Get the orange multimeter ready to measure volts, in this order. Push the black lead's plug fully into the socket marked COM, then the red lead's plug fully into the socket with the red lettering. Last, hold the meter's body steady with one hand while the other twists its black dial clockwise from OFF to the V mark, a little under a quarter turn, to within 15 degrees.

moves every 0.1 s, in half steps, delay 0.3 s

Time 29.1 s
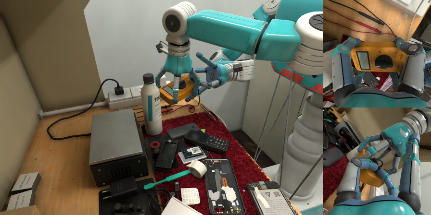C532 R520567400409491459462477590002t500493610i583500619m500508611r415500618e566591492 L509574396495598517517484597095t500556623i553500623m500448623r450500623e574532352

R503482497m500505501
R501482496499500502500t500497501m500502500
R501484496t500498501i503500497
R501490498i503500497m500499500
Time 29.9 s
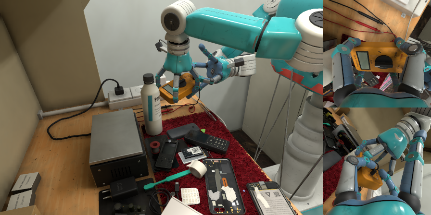C532 R520563399409491459462477590014t500486611i591500613m500513611r411500615e565590490 L509574396497598518517483597094t500556622i553500624m500448623r450500623e574531353

R500494500t500504501m500495500
R498492499t500505500m500495500r493500494
Rt500505500m500495500
Rt500505500m500495500
Rt500505500m500494500
Rt500505500m500493501
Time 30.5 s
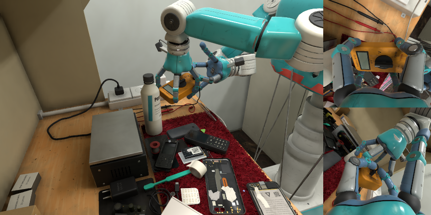C532 R520563399409491459462477589005t500491611i593500612m500509611r407500612e565589490 L509574396497598518517483597094t500556622i553500624m500448623r450500623e574531353

Rt500506499m500494500
Rt500506496i503500497m500492494
Rt500513489i501500499m500481483r500500499
Rt500518482i498500501m500473472r503500502
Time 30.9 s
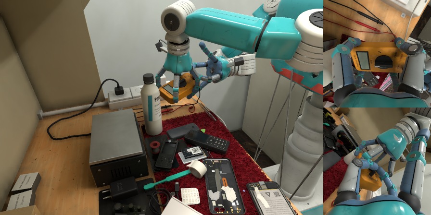C532 R520563399409491459462477590000t500494613i593500612m500506614r406500611e565589489 L509574396497598518517483597094t500555622i553500624m500448623r450500623e574531353

Rt500518482i496500503m500472471r505500504
Ri496500503m500474473r504500503
Ri498500502r503500502
Ri499500501
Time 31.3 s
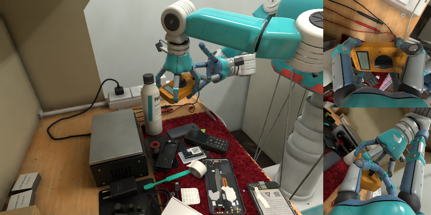C532 R520563399409491459462477590000t500497611i590500614m500503612r410500614e565589489 L509574396497598518517483597094t500555622i553500624m500448623r450500623e574531353

R506498502
R507500504r499500499
R507504504
R505506504i499500500
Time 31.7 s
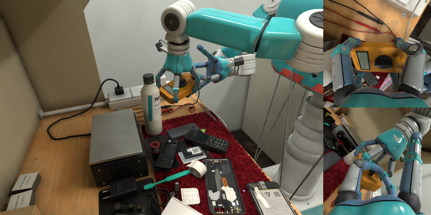C532 R520563399409491459462477590000t500497612i586500617m500503612r417500618e565589490 L509574396497598518517483597094t500555622i553500624m500448623r450500623e574531353

R503508503r497500498
R503510503
R503510503
R502510504e500500506
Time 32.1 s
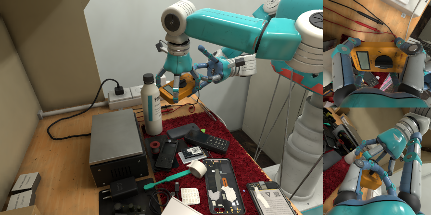C532 R520564399409490459462477590000t500497612i584500618m500503613r419500620e566590490 L509574396496598518517483597094t500555622i553500624m500448623r450500623e574532352

Re498498506
R500508503
hold
hold
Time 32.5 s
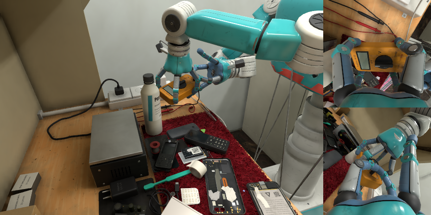C532 R521565400409490459462477590000t500497612i581500620m500503613r418500620e566590491 L509575396495598517517484597094t500556623i553500623m500448623r450500623e574532352

R500508500
R499508502
R499512502m500473471
R500516503
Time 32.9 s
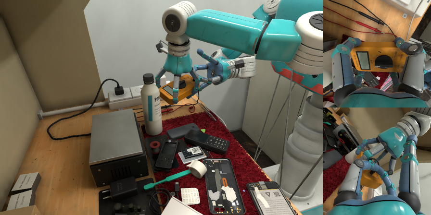C532 R520565400409490459462477590000t500497612i581500620m500504613r418500619e566590491 L509575396495598517517484597094t500555623i553500623m500448623r450500623e574532352

R502518504
R500518506
hold
R500514503
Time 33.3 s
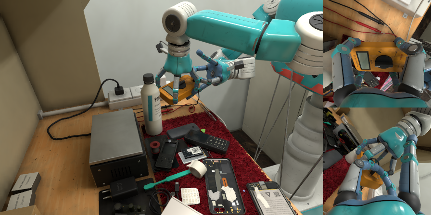C532 R520566400409490459462477590000t500497612i581500620m500504613r418500619e566591491 L509575396495598517517484597094t500555623i553500623m500448623r450500623e574532352

hold
hold
Rr499500499
hold
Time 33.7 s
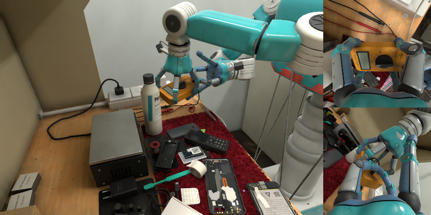C532 R520566400409489459462477590000t500497612i581500620m500504613r418500619e566591492 L508575396494598517517484597094t500555623i553500623m500448623r450500623e574532352

Rr507500504
Rr505500503
hold
Rr502500501
Rr502500501
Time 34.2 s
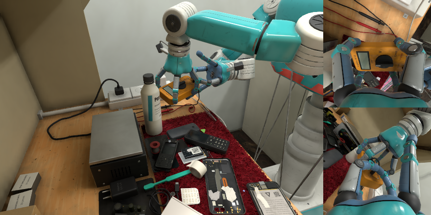C532 R520566400409489459462477590000t500497612i581500620m500504613r424500623e566591491 L508575396494598517517484597094t500555623i553500623m500448623r450500623e574532352

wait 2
Rr494500496
Rr501500500
Rr517500506
Rr517500506
Rr518500505
Rr518500503
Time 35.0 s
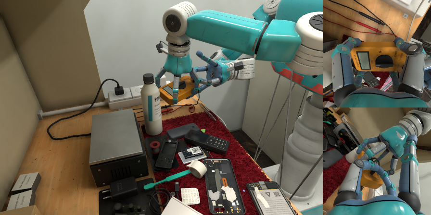C532 R520566400409489459462477590000t500497612i581500620m500504613r425500623e566591491 L508575396494598517517484597094t500555623i553500623m500448623r450500623e574532352

Rr518500502
Rr518500501
Rr518500501
Rr518500500
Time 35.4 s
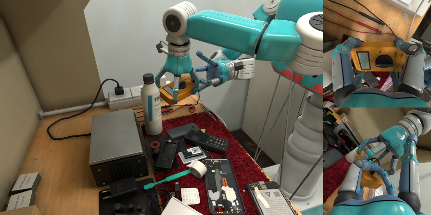C532 R520567400409490459462477590000t500497612i581500620m500504613r445500629e566591491 L508575396494598517517484597094t500555623i553500623m500448623r450500623e574532352

Rr518500500
hold
Rt500506493i513500490m500484484r488500498
R502504501t500486500i514500490m500510497r451500475
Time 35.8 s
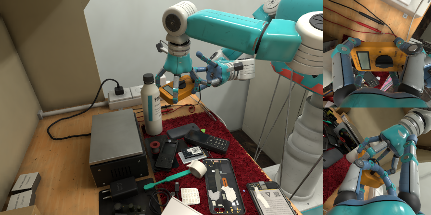C532 R520567400409490459462477590000t500497612i581500620m500504613r450500630e566591492 L508575396494598517517484597094t500555623i553500623m500448623r450500623e574532352

R504500501t500484499i512500491m500516496r442500464
R507494504t500484499m500518497r464500478
R512486508t500490499i504500497r490500492
R514482515t500499500i504500497m500502502r504500504
R517484523501500498500t500504501m500497502e498496517
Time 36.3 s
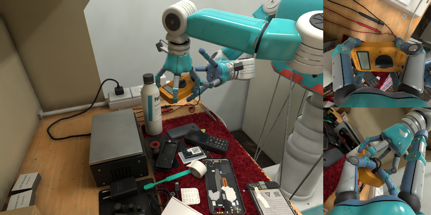C532 R521567400409491459462477590020t500482611i593500612m500515609r400500604e567591492 L509573396495598518517483597094t500555622i553500623m500448623r450500623e574531352

R511484536504500493500t500506501m500495502e494488529
R501482545509498487500e490480539 L504498498
R495482549511498481500e485472542 L512500492497492500500
R493484544515496476500 L526502483494484500500
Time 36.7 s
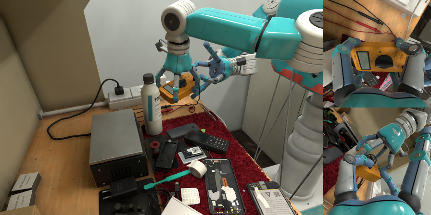C532 R523564405409494459461477589021t500483611i596500609m500517611r403500608e566590496 L509574396496598518517483597094t500555622i553500623m500448623r450500623e574531353

R495488533516496472500 L536504473493476502500
R499494523518496470500 L540508469493472502500
R501498514519496469500 L540508463493468502500e510534440
R502500510519494469500 L535508456492466501500
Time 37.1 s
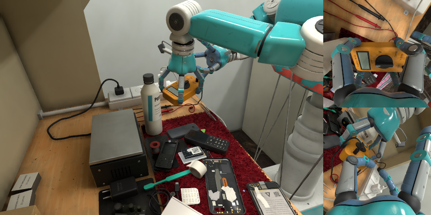C532 R522562414411514457455475585017t500485611i596500608m500515611r403500608e562583503 L513575392494599514507487599094t500555622i553500623m500448623r450500623e575535343

R502502507519494469500 L525510450492466501500
R503502505519496469500e475468486 L519510445493466499500
R505502504519496469500 L516510442494466498500
R503502505519496469500 L513512442496468499500
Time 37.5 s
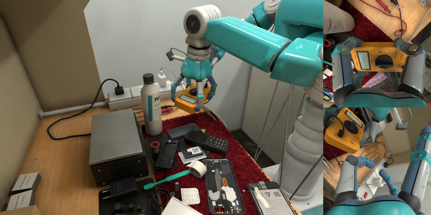C532 R522563417419540457445475580017t500485611i596500608m500515611r403500608e557577502 L520578383490599506482492598094t500555622i553500623m500448623r450500623e577541331

R503504505519496469500 L508512451496466499500
R503502503519494469500e479472482 L503510460496464499500
R503502503519494469500e475460489 L498508469496464499500
R502504504519496469500e474452493 L492508475496464499500e500488494
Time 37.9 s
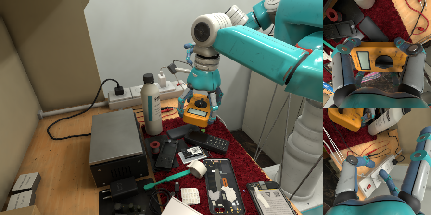C532 R523565418432563462437478575017t500485611i596500608m500515611r403500608e552571498 L522581371490600500458496590094t500555622i553500623m500448623r450500623e580543323

R502506504519496469500e478450495 L490506478496464499500e498484499
R503506503519494469500e481452494 L491506479496466499500
R502508501518494470500e482454493 L493506483497472500500
R500512500518496470500e484456491 L495504488497478500500
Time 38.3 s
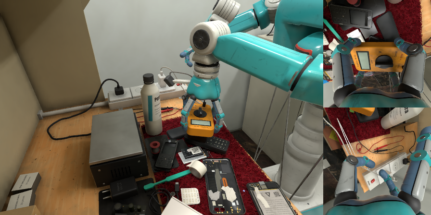C532 R523567419451582471430483569017t500485611i596500608m500515611r403500608e547561496 L521584364492600494434499575094t500555622i553500623m500448623r450500623e580542321

R500516497518496470500e486460485
R498522493518496470500e489466480
R493530486515496476500e491474479 L502496501500500500500
R490536481510496482500e494482476
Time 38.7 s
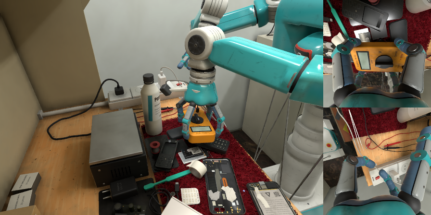C532 R524570419472594481424491565017t500485611i596500608m500515611r403500608e544552494 L519585361494599491423501564094t500555622i553500623m500448623r450500623e580543322

R491540479509498484500e497496473
R493538481509498487500
R493532483508498488500
R495522488505498491500
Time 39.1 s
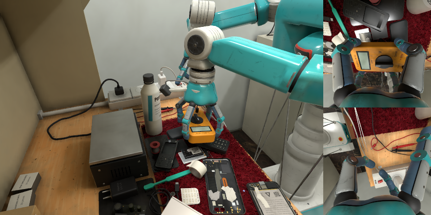C532 R522579415489599490422497562017t500485611i596500608m500515611r403500608e542548488 L519585362494599491423501564094t500555622i553500623m500448623r450500623e580543322

R500510494
R500500500501500498500
R502498501
hold
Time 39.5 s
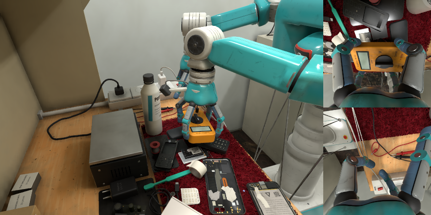C532 R521584412495600494421500561017t500485611i596500608m500515611r403500608e542549483 L519585361494599491423501564094t500555622i553500623m500448623r450500623e580543322

R503498500
R503506497499504502500
R500516494497508500500
R501526493496510499500
R501532493494512498500
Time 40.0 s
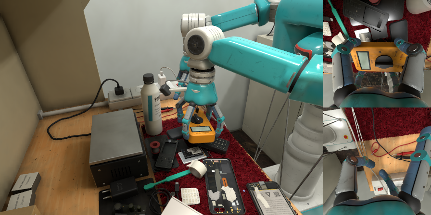C532 R521585412496600494421500562017t500485611i596500608m500515611r403500608e542550483 L519585361494599491423501564094t500555622i553500623m500448623r450500623e580543322

R502534491493512499500
R501532490494512500500
R501528493497510500500
R501524496497506500500
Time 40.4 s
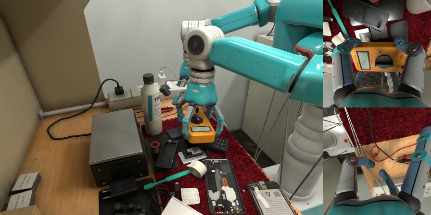C532 R521591411496600491427503568017t500485611i596500608m500515611r403500608e543554483 L519585361494599491423501564094t500555622i553500623m500448623r450500623e580543322

R501520498
R503514500500502500500
R503512500
R503512500
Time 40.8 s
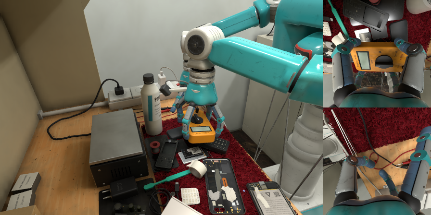C532 R520598409496599489431505572017t500485611i596500608m500515611r403500608e545558483 L519585361494599491423501564094t500555622i553500623m500448623r450500623e580543322

R502510501
R502506501
hold
hold
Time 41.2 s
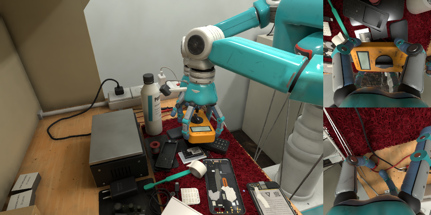C532 R521601409496599489431505573017t500485611i596500608m500515611r403500608e545560483 L519585361494599491423501564094t500555622i553500623m500448623r450500623e580543322

hold
R503500500t500504500m500497501
R503502500m500496500
Rt500504500
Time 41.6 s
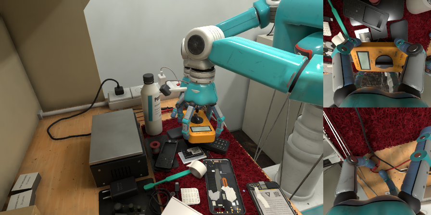C532 R521602409496599489431505572016t500485611i596500608m500515611r403500608e545560483 L519585361494599491423501564094t500555622i553500623m500448623r450500623e580543322

Rt500499500m500495500
Rm500496501
Rm500496501
Rm500496501
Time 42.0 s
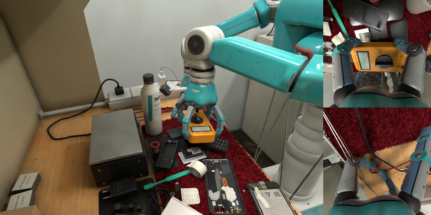C532 R521602409495599489431505573010t500489611i596500608m500512610r403500608e545560483 L519585362494599491423501564094t500555622i553500623m500448623r450500623e580543322

Rm500496501
Rm500496500
Rt500503499i499500501m500498499r501500501
Rt500506497i497500503m500493495r503500503
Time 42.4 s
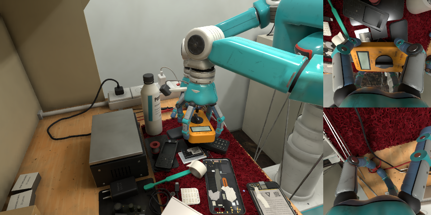C532 R521602409495599489431505573008t500487611i596500608m500508611r403500608e545560483 L519585362494599491423501564094t500555622i553500623m500448623r450500623e580543322

Rt500509494i495500504m500489491r505500504
Rt500508494i494500505r506500505
R501496498t500508495i495500504r505500504
R500494500i495500504r505500504
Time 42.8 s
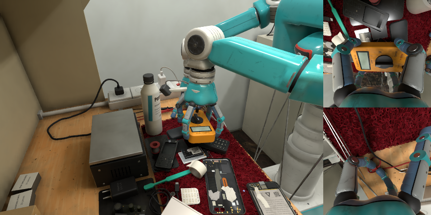C532 R521602409496599489431505573004t500488611i595500610m500506610r405500610e545560483 L519585362494599491423501564094t500555622i553500623m500448623r450500623e580543322

R500492500i495500504r505500504
R502490501i495500504m500489492r506500504
R502488501
R499486502
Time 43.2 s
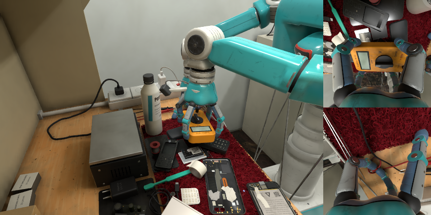C532 R521602409496599489431505572003t500489610i590500614m500506610r411500615e545560483 L519585361494599491423501564094t500555622i553500623m500448623r450500623e580543322

R499480502i498500501r503500502
R500476503
R500472503
R499472502i497500502r501500500
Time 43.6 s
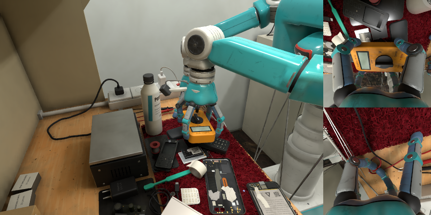C532 R520600409496599489431505572003t500490610i586500617m500506610r416500618e545559483 L519585361494599491423501564094t500555622i553500623m500448623r450500623e580543322

R499480502i496500502r499500499
Rr500500499
Rr502500501
Ri497500501r504500502
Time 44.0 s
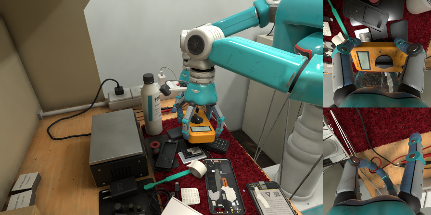C532 R520595409496599489431505572003t500490610i584500618m500506610r419500620e544556483 L519585361494599491423501564094t500555622i553500623m500448623r450500623e580543322

R503496500t500509494m500486489r504500502 Lt500466495i457500490m500545488r545500486
R503482505496498505500t500514489i497500501m500480481 Lt500464493i453500487m500548485r548500483
R504468511491498511500t500515487i498500501m500478478r502500501 Lt500463493m500549484r549500482
R504456520488498516500t500515487i498500501m500477477r502500501e499486541 Li452500486
R506450521486498519500t500515487e499484547
